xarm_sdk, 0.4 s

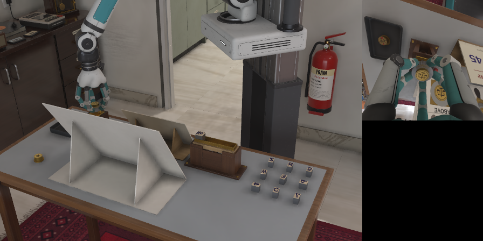R 622 -2 132, 0 0 -100, -9 100 0, 41, tips 0 -28 146, 26 -9 145, 17 23 145, -17 23 146, -28 -8 146. Base. Camera 738 1524 880, -25 -84 -48, -95 30 -3
arm.set_servo_cartesian([622.2, -1.5, 131.7, 179.9, 0.1, -174.6])
arm.set_gripper_position(219)
arm.move_thumb(0.0, -28.0, 146.0)
arm.move_index(26.0, -8.6, 145.3)
arm.move_middle(17.2, 22.5, 145.4)
arm.move_ring(-16.7, 23.3, 146.0)
arm.move_little(-27.7, -8.3, 145.6)
base.move(0.0, 0.0, 0.0)

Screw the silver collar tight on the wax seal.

arm.set_servo_cartesian([622.1, -1.6, 132.1, 180.0, 0.1, -224.0])
arm.set_gripper_position(140)
arm.move_thumb(0.0, -7.1, 136.1)
arm.move_index(2.0, -0.6, 131.3)
arm.move_middle(0.2, 2.6, 131.4)
arm.move_ring(0.3, -0.7, 130.0)
arm.move_little(-1.7, -2.2, 130.6)
base.move(-0.1, 0.0, 0.0)
